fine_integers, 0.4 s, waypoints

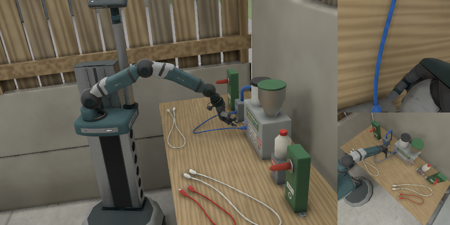R -26 759 894, 33 81 -48, -58 -22 -78, 12, tips 15 27 124, 15 67 125, 6 42 72. Base. Camera 1688 761 1780, -89 -19 -42, -16 98 -11
-2582,75947,89436,-18823,8631,480,1243,1534,2695,12400,1513,6670,12542,614,4205,7159,0,0,0

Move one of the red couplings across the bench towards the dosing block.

-2979,74704,90021,-18867,8641,476,1232,1546,2719,12432,1508,6586,12534,613,4241,7306,-5,0,3
